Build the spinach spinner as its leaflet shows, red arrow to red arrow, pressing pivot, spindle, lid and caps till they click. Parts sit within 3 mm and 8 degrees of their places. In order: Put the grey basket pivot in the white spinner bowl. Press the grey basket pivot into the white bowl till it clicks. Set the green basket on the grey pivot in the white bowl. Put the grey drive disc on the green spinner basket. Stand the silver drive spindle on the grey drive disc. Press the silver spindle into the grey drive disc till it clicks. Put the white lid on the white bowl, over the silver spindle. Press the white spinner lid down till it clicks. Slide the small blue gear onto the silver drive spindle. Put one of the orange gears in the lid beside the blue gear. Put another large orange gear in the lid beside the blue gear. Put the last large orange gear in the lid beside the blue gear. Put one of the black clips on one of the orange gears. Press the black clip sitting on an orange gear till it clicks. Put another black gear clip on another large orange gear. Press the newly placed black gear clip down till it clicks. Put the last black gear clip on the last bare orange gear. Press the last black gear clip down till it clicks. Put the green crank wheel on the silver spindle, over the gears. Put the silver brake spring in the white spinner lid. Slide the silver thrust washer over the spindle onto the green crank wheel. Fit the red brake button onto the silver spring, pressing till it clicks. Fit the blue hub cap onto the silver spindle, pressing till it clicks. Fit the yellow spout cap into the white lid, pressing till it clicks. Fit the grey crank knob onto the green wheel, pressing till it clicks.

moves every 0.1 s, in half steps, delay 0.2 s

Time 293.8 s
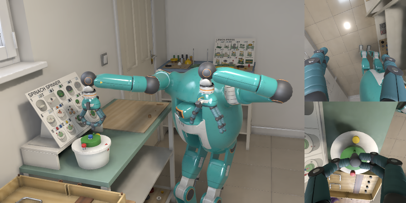C519 R424649598501600500599499484018t500481629i512516630m488515631e493606618 L551636554500600500425500566126t500575645i512426647m488426647e622599545

R497500503498500495500
hold
hold
R503510499500500504500
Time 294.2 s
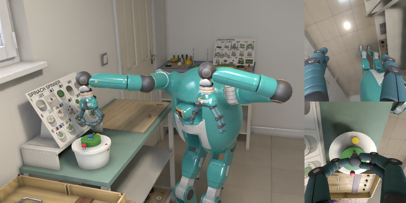C519 R423649599509600497598491484018t500481630i512516630m488515631e488605620 L551636554500600500425500566126t500575645i512426647m488426647e622599545

R503518497503500508500
R503518497
R501512498501500503500
R500512500
